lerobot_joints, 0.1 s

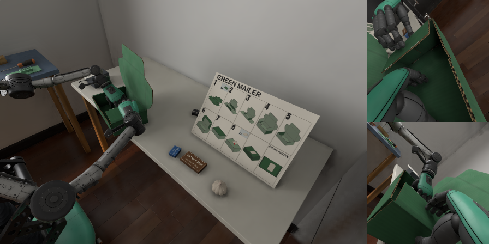R joints 46 45 -39 83 118 -50 -80, 588 -137 882, 33 48 -81, 19 81 56, 55, tips 15 11 124, 21 82 125, 4 82 125, -12 83 122, -28 84 109. L joints 63 9 -42 54 69 -74 -65, 613 11 815, 11 -1 -99, -4 100 -1, 96, tips 15 12 123, 21 -100 126, 4 -106 125, -13 -106 121, -28 -105 102. Torso joints 225. Base. Camera 255 -820 1477, 54 52 -66, 70 -71 1
{"right_j1.pos": 46.2, "right_j2.pos": 44.8, "right_j3.pos": -38.7, "right_j4.pos": 82.7, "right_j5.pos": 118.0, "right_j6.pos": -50.4, "right_j7.pos": -80.0, "right_grip.pos": 58, "right_thumb_x.pos": 15.1, "right_thumb_y.pos": 11.4, "right_thumb_z.pos": 124.3, "right_index_x.pos": 20.9, "right_index_y.pos": 82.0, "right_index_z.pos": 125.5, "right_middle_x.pos": 4.2, "right_middle_y.pos": 81.6, "right_middle_z.pos": 125.0, "right_ring_x.pos": -12.3, "right_ring_y.pos": 82.5, "right_ring_z.pos": 121.7, "right_little_x.pos": -27.6, "right_little_y.pos": 84.3, "right_little_z.pos": 109.1, "left_j1.pos": 63.5, "left_j2.pos": 9.2, "left_j3.pos": -42.0, "left_j4.pos": 54.5, "left_j5.pos": 69.4, "left_j6.pos": -74.1, "left_j7.pos": -65.5, "left_grip.pos": 100, "left_thumb_x.pos": 15.2, "left_thumb_y.pos": 12.1, "left_thumb_z.pos": 122.7, "left_index_x.pos": 20.9, "left_index_y.pos": -100.0, "left_index_z.pos": 125.5, "left_middle_x.pos": 3.9, "left_middle_y.pos": -106.4, "left_middle_z.pos": 125.2, "left_ring_x.pos": -12.9, "left_ring_y.pos": -106.3, "left_ring_z.pos": 121.2, "left_little_x.pos": -28.0, "left_little_y.pos": -104.6, "left_little_z.pos": 102.0, "t1.pos": 225.1, "forward.pos": 0.0, "left.pos": 0.0, "turn_left.pos": 0.0}

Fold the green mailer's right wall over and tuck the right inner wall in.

{"right_j1.pos": 46.6, "right_j2.pos": 44.4, "right_j3.pos": -38.9, "right_j4.pos": 82.0, "right_j5.pos": 117.8, "right_j6.pos": -50.7, "right_j7.pos": -80.1, "right_grip.pos": 56, "right_thumb_x.pos": 15.0, "right_thumb_y.pos": 11.7, "right_thumb_z.pos": 124.2, "right_index_x.pos": 21.0, "right_index_y.pos": 78.9, "right_index_z.pos": 125.4, "right_middle_x.pos": 4.2, "right_middle_y.pos": 81.8, "right_middle_z.pos": 125.0, "right_ring_x.pos": -12.3, "right_ring_y.pos": 82.3, "right_ring_z.pos": 121.7, "right_little_x.pos": -27.8, "right_little_y.pos": 84.0, "right_little_z.pos": 108.9, "left_j1.pos": 64.1, "left_j2.pos": 8.0, "left_j3.pos": -44.0, "left_j4.pos": 51.7, "left_j5.pos": 67.4, "left_j6.pos": -74.4, "left_j7.pos": -65.6, "left_grip.pos": 89, "left_thumb_x.pos": 15.3, "left_thumb_y.pos": 12.0, "left_thumb_z.pos": 122.7, "left_index_x.pos": 23.1, "left_index_y.pos": -91.7, "left_index_z.pos": 127.8, "left_middle_x.pos": 6.4, "left_middle_y.pos": -103.5, "left_middle_z.pos": 126.2, "left_ring_x.pos": -12.9, "left_ring_y.pos": -106.5, "left_ring_z.pos": 121.2, "left_little_x.pos": -28.0, "left_little_y.pos": -104.8, "left_little_z.pos": 102.1, "t1.pos": 224.2, "forward.pos": -0.1, "left.pos": -0.1, "turn_left.pos": 0.0}
